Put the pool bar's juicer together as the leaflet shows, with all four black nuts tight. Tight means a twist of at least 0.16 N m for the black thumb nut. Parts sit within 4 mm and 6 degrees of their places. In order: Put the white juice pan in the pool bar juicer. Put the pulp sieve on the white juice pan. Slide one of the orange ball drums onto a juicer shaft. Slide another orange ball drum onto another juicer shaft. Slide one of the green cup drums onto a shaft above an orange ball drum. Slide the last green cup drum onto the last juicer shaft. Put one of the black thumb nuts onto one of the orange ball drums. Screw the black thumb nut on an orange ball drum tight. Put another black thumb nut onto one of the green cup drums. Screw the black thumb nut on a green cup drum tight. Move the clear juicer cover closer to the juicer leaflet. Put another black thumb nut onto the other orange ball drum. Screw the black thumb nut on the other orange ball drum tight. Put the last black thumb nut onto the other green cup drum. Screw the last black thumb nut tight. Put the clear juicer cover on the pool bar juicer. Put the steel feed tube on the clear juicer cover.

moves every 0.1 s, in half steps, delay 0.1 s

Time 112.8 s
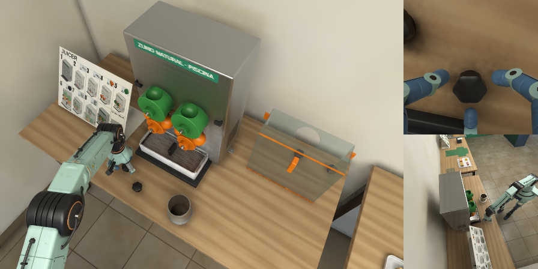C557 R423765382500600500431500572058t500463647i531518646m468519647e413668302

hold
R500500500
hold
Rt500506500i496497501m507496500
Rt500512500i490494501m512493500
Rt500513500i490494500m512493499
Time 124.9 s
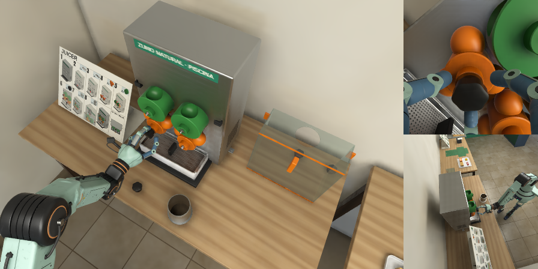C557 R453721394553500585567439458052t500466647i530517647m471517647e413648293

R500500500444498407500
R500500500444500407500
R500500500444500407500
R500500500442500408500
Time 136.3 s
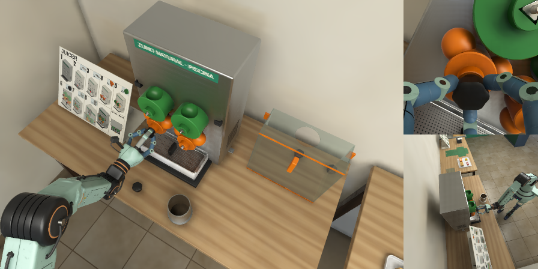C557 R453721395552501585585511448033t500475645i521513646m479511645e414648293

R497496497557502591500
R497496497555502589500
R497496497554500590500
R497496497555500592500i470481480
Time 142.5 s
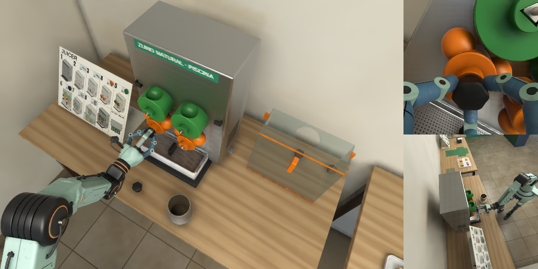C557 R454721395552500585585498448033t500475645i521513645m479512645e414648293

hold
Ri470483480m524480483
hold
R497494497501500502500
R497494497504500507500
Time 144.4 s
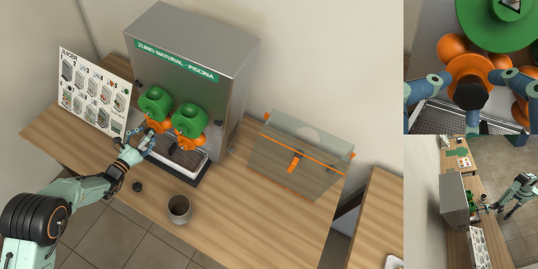C557 R453721395552500585585513448053t500465646i531515646m472518646e414648293

R499500498i501502500
R497500497
R494500492
R494500489
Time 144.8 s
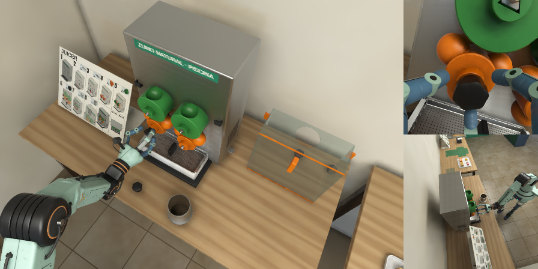C557 R453721394552500585585513448058t500463647i532518647m468519647e413648293

R496500493
hold
hold
hold
hold
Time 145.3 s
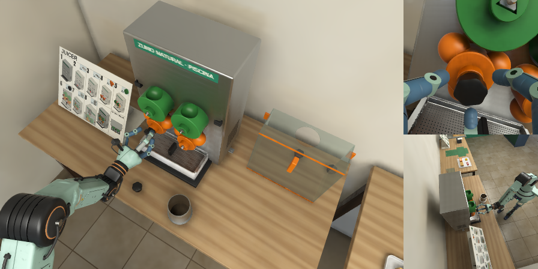C557 R452721393552500585585513448058t500463647i532519647m468518647e413647293

R485504476489498496500
R475506454480496491500
R480506460473494489500
R492508478469492487500
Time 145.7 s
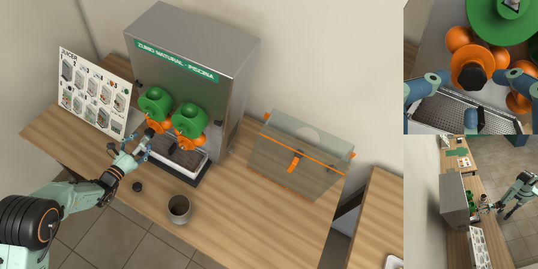C557 R448722387550507586586504449058t500463647i532519647m468518647e412643290

R496510485467490486500
R497508487470488486500
R497508487470488486500
R497510487470488486500
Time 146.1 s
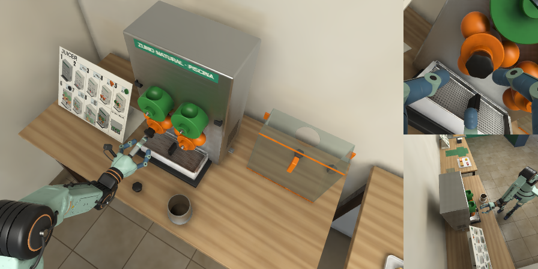C557 R447725383545524586589481459058t500463647i532519647m468518647e412635284

R497508490470486486500
R498508488470486486500
R497508487470484486500
R495508488472484485500
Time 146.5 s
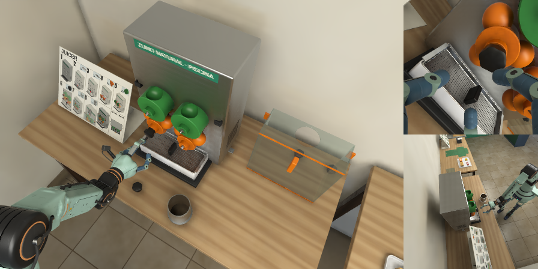C557 R447727381540537584590465473058t500463647i532519647m468518647e413631281

R497508487472482485500
R498510488473482486500
R498508488473482486500
R497510487473480486500
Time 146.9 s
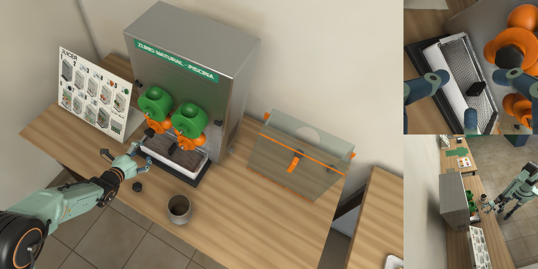C557 R446729378534550580587451494058t500463647i532519647m468518647e414628277

R495510488476478486500
R497508490476478486500
R498508488476478486500
R498508488476478486500
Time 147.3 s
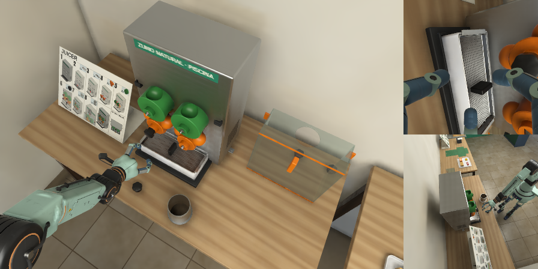C557 R445732375527561574580443518058t500463647i532519647m468518647e414626275

R498508488476478486500
R497508490476476486500
R497510490477476488500
R497510490478476489500
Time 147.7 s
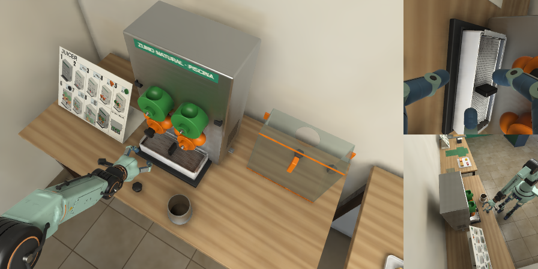C557 R444734372521572566566440545058t500463647i532519647m468518647e415625274

R498510488477476488500
R500508490477474488500
R497508490478472489500
R497508490478472492500
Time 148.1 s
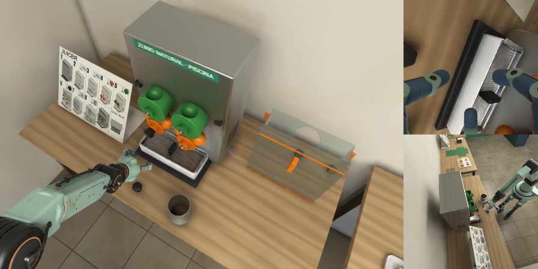C557 R443736370516580557552443564058t500463647i532519647m468518647e416625274

R497510490478474492500
R497510490480472491500
R497510490480472491500
R498510488480472491500
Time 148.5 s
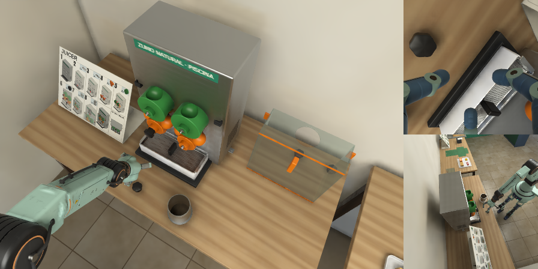C557 R442739368511587547533452581058t500463647i532519647m468518647e417626274

R497510490479472494500
R497508490481472495500
R498508491481470495500
R498510491481470495500
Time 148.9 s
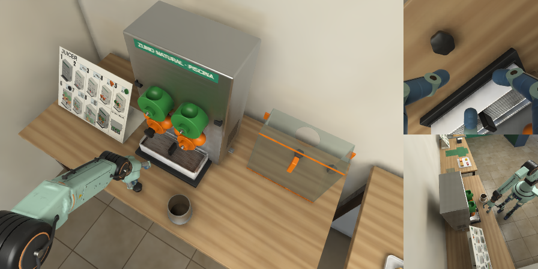C557 R441741365506593535511464593058t500463647i532519647m468518647e418628276

R498510491481472495500
R497510490481472495500
R497510490482470497500
R498508491482470497500
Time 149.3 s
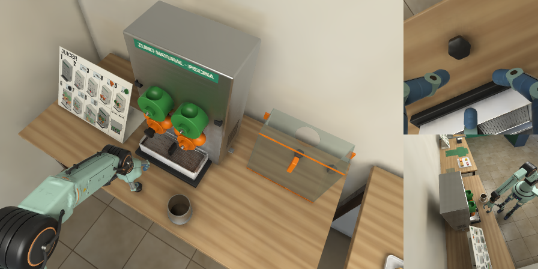C557 R440743362503597522488478597058t500463647i532519647m468518647e418631279

R498510491480470498500
R495512491480470498500
R495514491482470500500
R497522490482472500500
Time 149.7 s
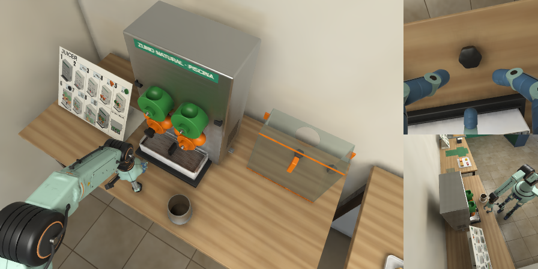C557 R439746360501600509465492593058t500463647i532519647m468518647e419635283

R499542493487480500500
R500556497493488501500
R499538498496494501500
R500514500
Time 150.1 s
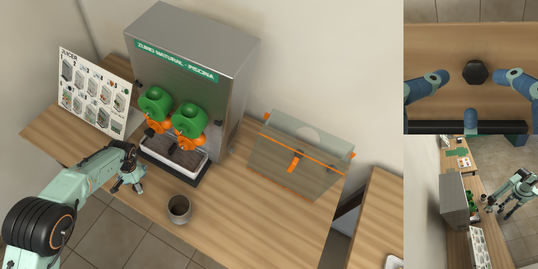C557 R439755358500600500453500588058t500463647i532519647m468518647e420642288

R500500500
hold
R498502501
R495516504
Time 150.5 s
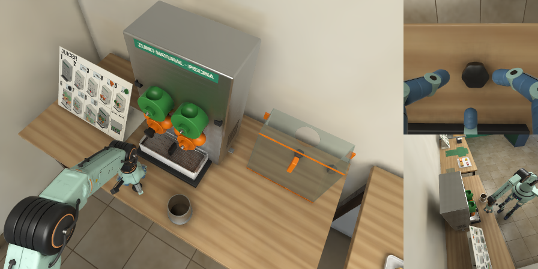C557 R439756358500600500453500588058t500463647i532519647m468518647e420643289

R491532505500502500500
R493534504
R494528502
R497526500
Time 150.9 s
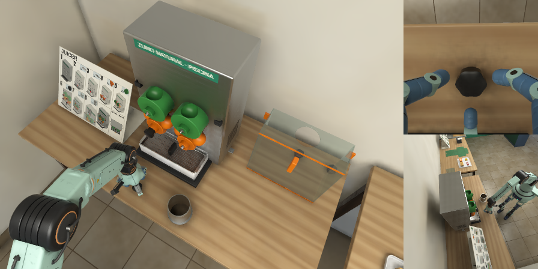C557 R438762359500600500453500588058t500463647i532519647m468518647e420646291

R500524500
R500514500
R500506500
hold
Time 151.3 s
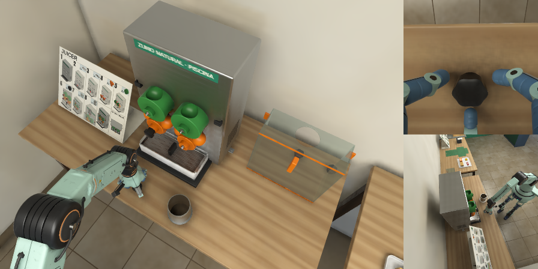C557 R437766359500600500453500588058t500463647i532519647m468518647e420649293

hold
Rt500506500i495497500m505497500
Rt500512500i490494500m511494500
Rt500512500i490494500m511494500
Ri490494500m509495500
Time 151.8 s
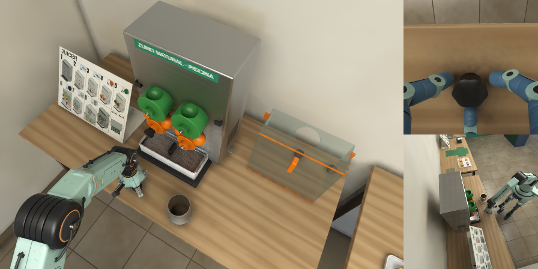C557 R437766359500600500453500588044t500471647i527515647m474515647e420649293

Rt500507498i491495497m509495497
Rt500517492i480488489m521488488
Rt500526486i469483479m531482478
Rt500527485i468482478m532481477
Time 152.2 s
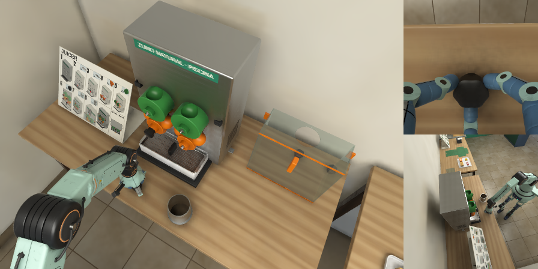C557 R437766359500600500453500588033t500476646i522512646m479513646e420649293

Rt500526486i469483479m532481478
hold
hold
R501456502504496499500
R501416504510492500500
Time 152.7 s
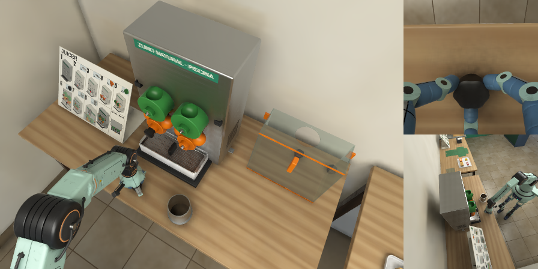C557 R437765359500600500453500588033t500476646i522512646m479513646e420649293

R502414506519484498500
R504436507522478495500
R505448512523478494500
R505456512525478492500
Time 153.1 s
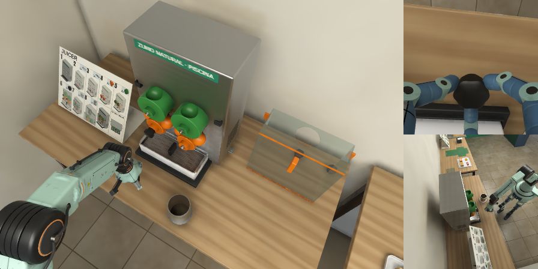C557 R438748361502599515442489581033t500476646i522512646m479513646e419636284

R503460510524476491500
R505460512524476488500
R505462512523480487500
R503460510524480485500
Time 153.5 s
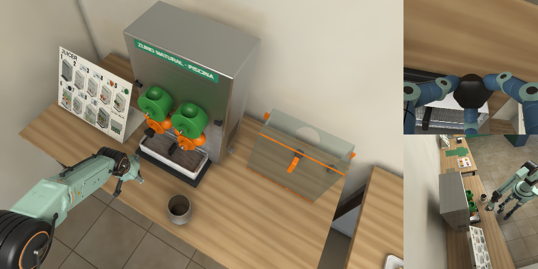C557 R439738365506593535426481565033t500476646i522512646m479513646e417627275

R503460510523478484500
R503460510522480482500
R502462512520480481500
R502462512522480479500
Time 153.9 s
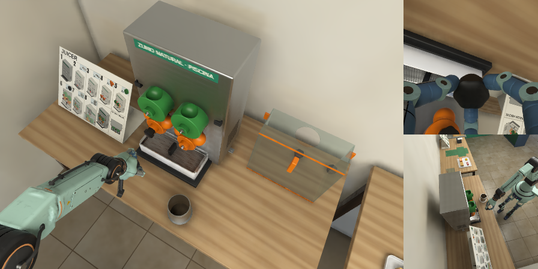C557 R440729367511586550416481551033t500476646i522512646m479513646e415622270

R505460512521482478500
R505462512519484476500
R503462513519484476500
R502464512519486476500
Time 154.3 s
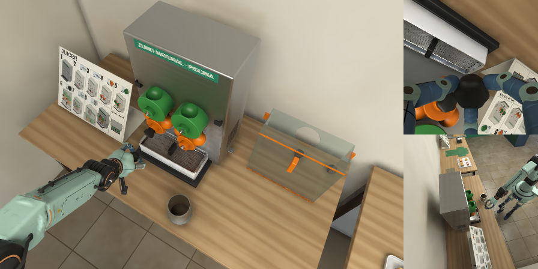C557 R441719371518573566407492535033t500476646i522512646m479513646e413618264

R505462512518486475500
R505462512518488472500
R505462512517490470500
R503462513515490472500
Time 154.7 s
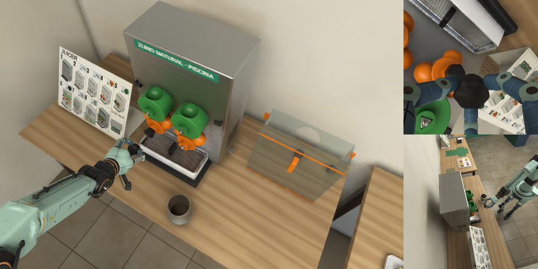C557 R443712373524560576404505527033t500476646i522512646m479513646e412616262

R503462513514490470500
R503462513516492469500
R503464510514494470500
R502464512513494469500
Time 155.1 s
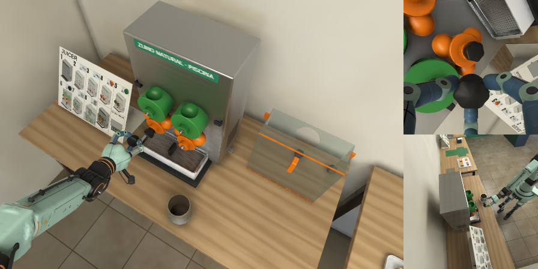C557 R444703376531545584406525522033t500476646i522512646m479513646e410615261

R503464513513496469500
R504462515514496467500
R504462515513498466500t500525487i468483480m531480479
R503466513512500467500
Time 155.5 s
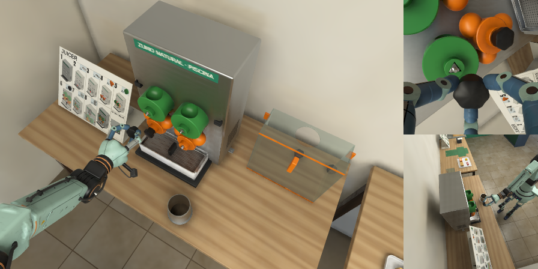C557 R445694379538528588414546522033t500476646i522512646m479513646e410615261

R503468513512502467500
R502472512510502468500
R502488509507504468500
R502504506503506466500
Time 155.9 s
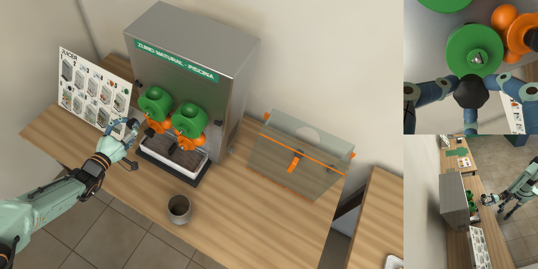C557 R446687382545510589430566528033t500476646i521513646m478512646e409618266

R501522507500506466500
R504534507497506468500
R513532523497506474500
R521522535498504481500
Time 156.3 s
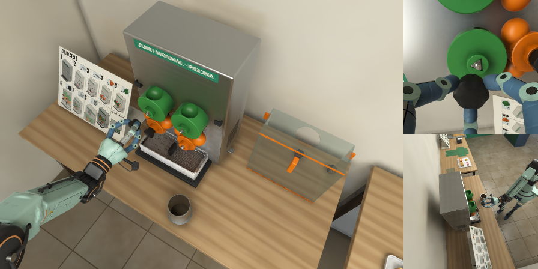C557 R447692383550501587447580529033t500476646i521513646m478512646e409623272

R515512524500502490500
R505506509
R500500500
hold
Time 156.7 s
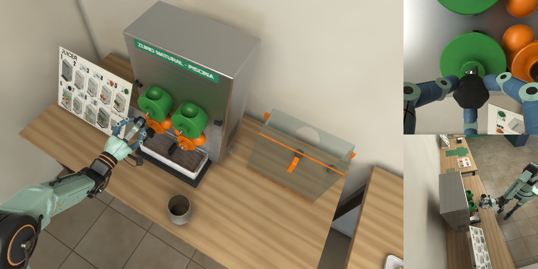C557 R449694388551498586453583530033t500476646i521513646m478512646e410628278

R501500502
R507500512498502501500
R512500521497504503500
R512500521
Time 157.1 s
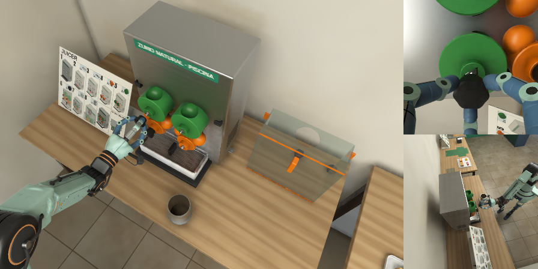C557 R450694389552499585453583530033t500476646i521513646m478512646e410628278

R508500516498502501500
R506500511
R504500507
hold
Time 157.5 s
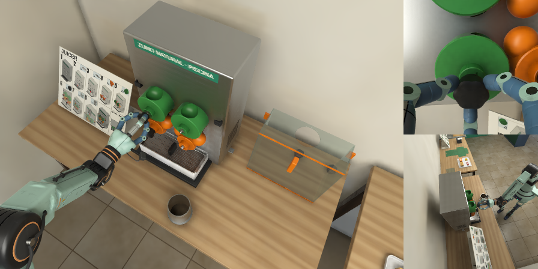C557 R452694393553500585453583529033t500476646i521513646m478512646e411630280

R501500502
hold
hold
R501500504i469482480m532481478
R504500507
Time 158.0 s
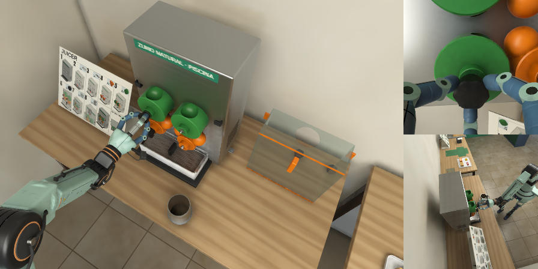C557 R452694393553500585453583529033t500476646i521513646m478512646e411630280

R504498507
R502498506504500505500
R504498507523500538500
R504498507546500574500
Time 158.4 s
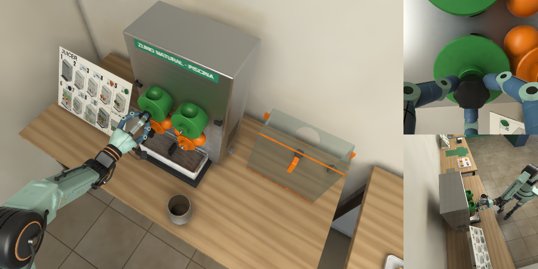C557 R453694394553500585448579532033t500477646i522512646m479513646e411631281

R502498506555502589500
R502498506558502595500
R502498506558500595500
R502498506558500592500i468484479m530480479
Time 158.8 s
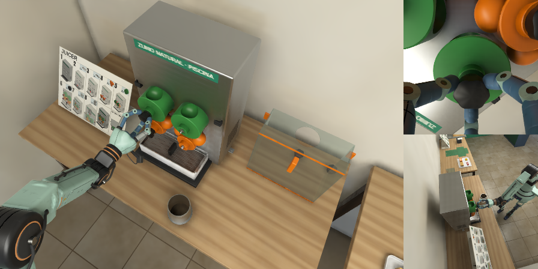C557 R453694394553501585415502553033t500476646i522512646m479513646e411631281

R502498506558500592500
R502498506559500594500
R502496506558500592500
R502496506558500595500
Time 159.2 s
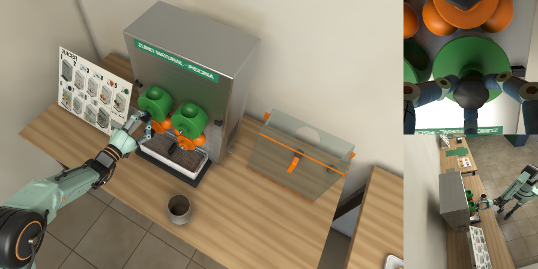C557 R453694394553500585435436541033t500476646i522512646m479512646e411631281

R502496506558500595500
R502496506559502594500
R502496506558502592500
R504496505558500592500
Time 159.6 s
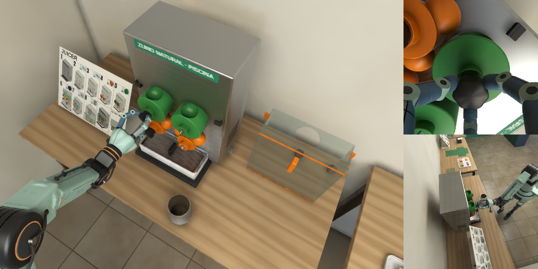C557 R453694394553501585498400502033t500476646i521512645m478512646e411631281

R504496505558500592500
R504496505559502594500
R504498505558502592500
R504498505558502592500
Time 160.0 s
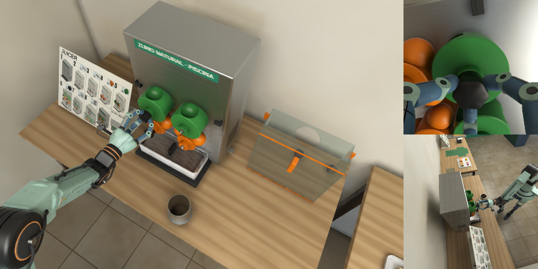C557 R453694394553501585561430463033t500476646i521512645m478512646e411631281

R504498505559502594500
R504498505559502594500
R504498505558502592500
R504498505557502591500
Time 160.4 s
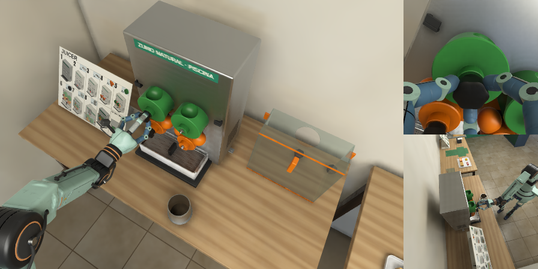C557 R453694394553501585584515448033t500476645i521513645m478512646e411631281

R504498505559502594500
R504498505558502592500
R504498505556502593500
R503498503556502593500
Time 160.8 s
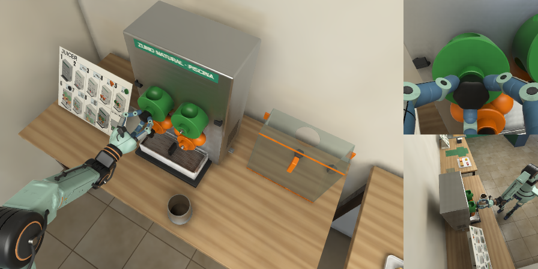C557 R453694394553500585554577466033t500477645i521513645m478512646e411631281

R503498503559502594500
R501500504553502586500
R501498504532502554500
R501498504511502520500t499525487i470482480m532481478
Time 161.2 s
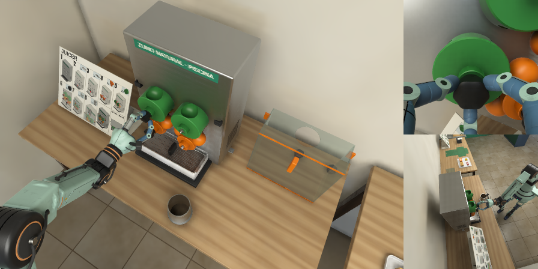C557 R453694394553500585493600504033t500477645i521513645m478512646e411631281

hold
hold
R501498504499500498500t500513495i483490492m518489492
R503498503497500497500t500500501i499500500m500499500
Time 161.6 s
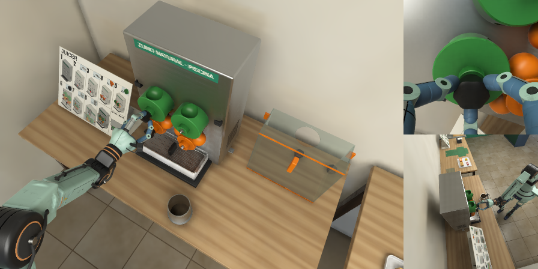C557 R453694394553500585490599506033t500477645i521513645m478512646e411631281

R503498503497500497500t500498500i501501500m498501500
R501500504496500493500t500496500i503501500m497502500
R501500504488500479500t500493500i506503500m494503500
R501500502477500462500t500491500i507503500m494503500
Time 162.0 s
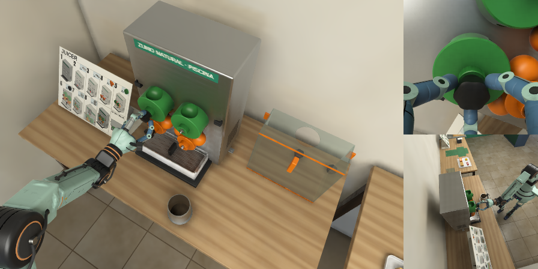C557 R453694394553500585496600502039t500473646i524514646m475514646e411631281

R499498498462500438500t500494500i505502500m496502500
R499498498450500417500i502501500
R500500500445500411500
R500502500443498409500
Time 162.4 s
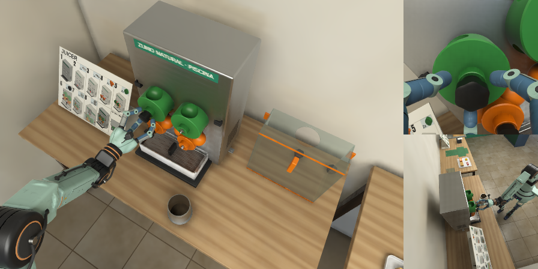C557 R453694394553500585545585471052t500466646i529517646m471517646e411631281

R500500500442498408500t500500501
R500500500442500405500
R500500500444498407500
R500500500442498408500
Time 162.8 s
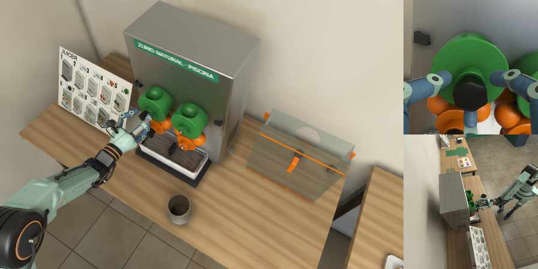C557 R453694394553500585583518448052t500466647i529517646m471517646e411631281

R500500500442500408500
R500500500444500407500
R500500500442498405500
R500500500443498409500
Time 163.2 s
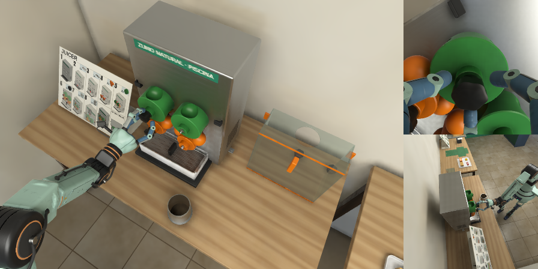C557 R453694394553500585567438458052t500466647i529517646m471517646e411631281

R500500500443500409500
R500500500443500409500
R500500500442498405500
R500498500442498405500
